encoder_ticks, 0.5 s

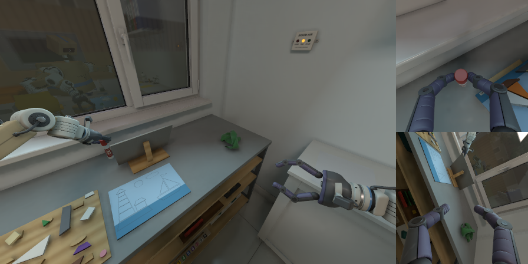R joints 72 66 -85 109 -8 25 99, 454 -156 210, 33 92 -19, 50 0 87, 48, tips 0 -33 146, 0 31 147. L joints 63 71 -44 77 -62 -29 -168, 530 628 149, 62 29 -73, 42 -91 0, 20, tips 0 17 146, 0 -20 146. Torso joints 414. Base. Head 14 31. Camera 118 23 545, 82 21 -53, 25 -97 0
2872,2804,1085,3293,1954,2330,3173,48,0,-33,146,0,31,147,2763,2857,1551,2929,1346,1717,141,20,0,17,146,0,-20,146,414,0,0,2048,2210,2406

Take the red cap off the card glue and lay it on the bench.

2872,2803,1085,3291,1953,2330,3173,48,0,-33,146,0,32,146,2666,3087,1567,3328,1295,1754,449,6,0,4,141,0,1,139,414,0,0,2048,2209,2406
